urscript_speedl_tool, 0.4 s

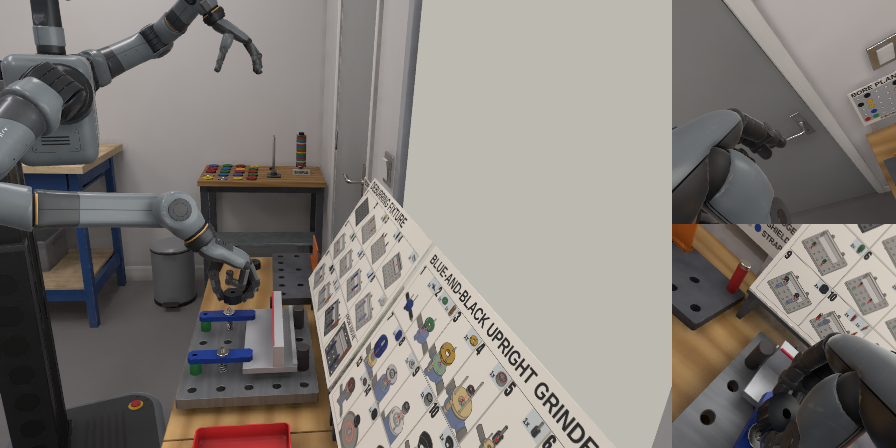R -199 477 909, 1 100 -1, 98 0 21, 31, tips 17 22 123, 26 69 124, 6 70 124, -14 42 57. L -281 28 1434, 0 100 0, -91 0 -42, 96, tips 17 13 122, 29 -106 123, 6 -107 125, -18 -107 121. Base. Camera 1412, 1 32 95, 100 -4 0

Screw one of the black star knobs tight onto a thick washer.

speedl(in_tool([-0.253, -0.036, -0.008, 0.00, -0.02, 0.15]), a=5) # right
rq_move(212) # right
set_thumb([0.000, 0.000, 0.000]) # right
set_index([0.000, 0.000, 0.000]) # right
set_middle([0.000, 0.000, 0.000]) # right
set_ring([0.000, 0.000, 0.000]) # right
speedl(in_tool([0.000, 0.000, 0.000, 0.00, 0.00, 0.00]), a=5) # left
rq_move(0) # left
set_thumb([0.000, 0.000, 0.000]) # left
set_index([0.000, 0.000, 0.000]) # left
set_middle([0.000, 0.000, 0.000]) # left
set_ring([0.000, 0.000, 0.000]) # left
set_base([0.000, 0.000, 0.000])
